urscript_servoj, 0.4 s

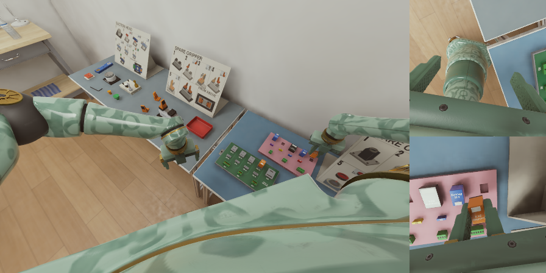R joints 10 81 -53 78 99 -57 62, 242 -616 79, -6 -7 -100, -76 -64 9, 20. L joints 86 4 -121 95 -118 70 -105, 348 -8 157, 0 0 -100, 0 -100 0, 110. Torso joints 554. Base. Camera 86 -22 700, 54 -17 -83, -30 -96 0
servoj([0.1811, 1.4157, -0.9301, 1.3553, 1.7351, -0.9981, 1.0764]) # right
rq_move(209) # right
servoj([1.5009, 0.0741, -2.1063, 1.6524, -2.0546, 1.2247, -1.8369]) # left
rq_move(0) # left
set_torso([0.554])
set_base([0.000, 0.000, 0.0000])

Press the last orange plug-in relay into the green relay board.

servoj([0.2393, 1.3882, -0.9170, 1.6116, 1.4976, -1.1176, 0.8127]) # right
rq_move(255) # right
servoj([1.5011, 0.0746, -2.1063, 1.6536, -2.0553, 1.2246, -1.8359]) # left
set_base([0.000, 0.000, -0.0001])
